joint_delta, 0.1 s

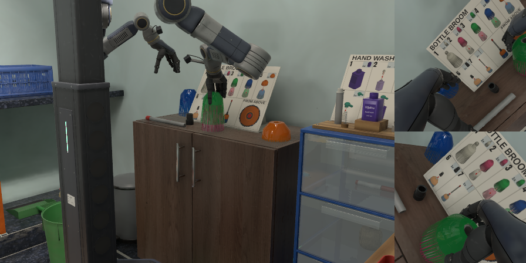R joints 36 56 -92 101 34 -65 41, 477 -26 130, -1 1 -100, 88 47 -1, 75, tips 15 2 125, 20 94 127, 4 90 126, -12 89 122, -27 91 109. L joints 64 53 -72 125 44 -92 29, 429 202 246, 0 1 -100, -98 20 0, 96, tips 15 9 124, 21 -103 125, 4 -103 126, -12 -103 122, -28 -100 104. Torso joints 648. Base. Camera -756 -1115 344, 71 68 -21, 69 -72 0

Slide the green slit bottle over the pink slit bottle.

R500500500500500500500502t500498500i500502500m500502500r500502500l500501499 Lt500500500i500500500m500500500r500500500l500499499 B500500500
